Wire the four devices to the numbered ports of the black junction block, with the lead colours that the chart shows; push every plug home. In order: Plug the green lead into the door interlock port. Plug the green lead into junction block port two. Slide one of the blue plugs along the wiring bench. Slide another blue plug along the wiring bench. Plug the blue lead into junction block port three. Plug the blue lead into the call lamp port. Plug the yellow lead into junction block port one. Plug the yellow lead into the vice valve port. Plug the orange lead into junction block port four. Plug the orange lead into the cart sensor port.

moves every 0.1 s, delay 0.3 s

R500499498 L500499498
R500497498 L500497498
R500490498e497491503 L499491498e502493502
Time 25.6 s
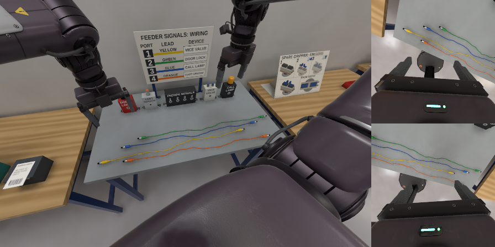C551 R542575362500600500583500555110e582496296 L437587325500600500583500556110e416509253 E466551

R500482498e498483503 L499483498e501484502
R500476498e497478502 L500476498e502479502
R500474497e496477502 L500475497e503479502
R499475498e496478502 L500475498e503479502
R499478499e497479503 L500479498e503481503
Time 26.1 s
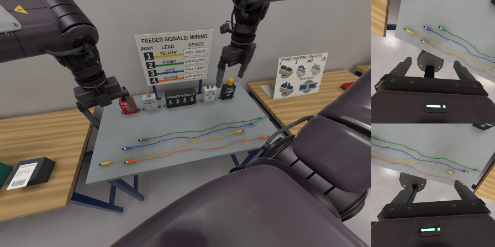C551 R542574361500600500583500555110e582496296 L437586325500600500583500556110e416509253 E466551

R500479499e497480503 L500480498e502481503
R500480498e498480503 L500481498e502482502
R500485498e500482504 L500485498e500484503
R500493498e500490505 L499493498e500491503
hold
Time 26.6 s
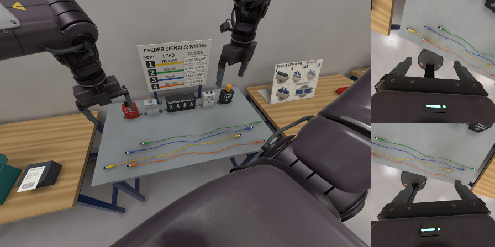C551 R542573361500600500583500556110e581496296 L437586325500600500583500556110e416508252 E466551

hold
R499498498
hold
hold
R500499498
